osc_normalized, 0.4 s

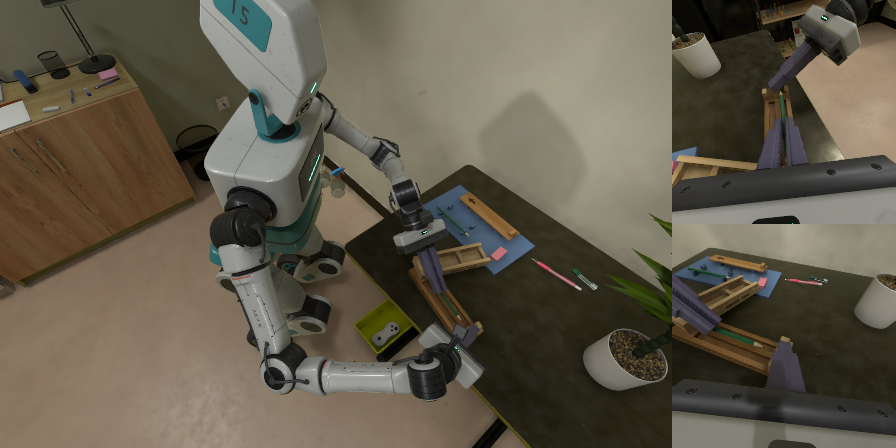R 601 -248 55, 49 66 -57, 81 -59 0, 0. L 513 -158 73, 50 -61 -61, -78 -63 0, 7. Base. Camera 358 -596 855, -16 59 -79, 97 23 -2

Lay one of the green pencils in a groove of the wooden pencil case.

[0.000, 0.000, 0.000, 0.000, 0.000, 0.000, 1.00, 0.007, -0.008, -0.028, 0.039, 0.018, 0.000, 1.00, 0.000, 0.000, 0.000]
